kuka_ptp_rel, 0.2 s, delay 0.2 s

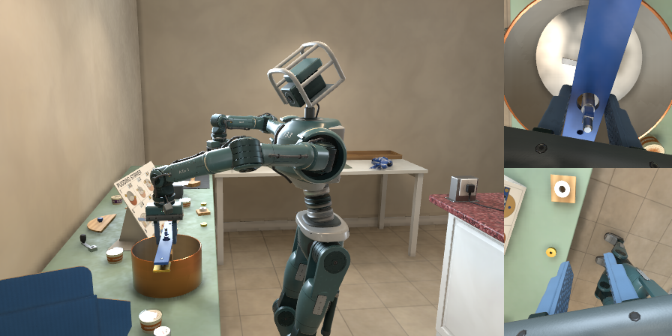R joints 116 83 -107 121 -82 96 97, 350 -368 249, -1 1 -100, -86 -51 0, 38. L joints 102 37 -119 79 105 -71 126, 543 242 145, -1 -2 -100, 100 -1 -1, 40. Torso joints 489. Base. Camera 411 1484 654, -11 -97 -22, -99 11 1

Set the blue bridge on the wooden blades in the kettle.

L: PTP_REL {A1 -0.90, A2 -0.15, A3 -0.04, A4 -0.28, A5 -0.44, A6 0.71, A7 0.03}
L: GRIP(0.0)
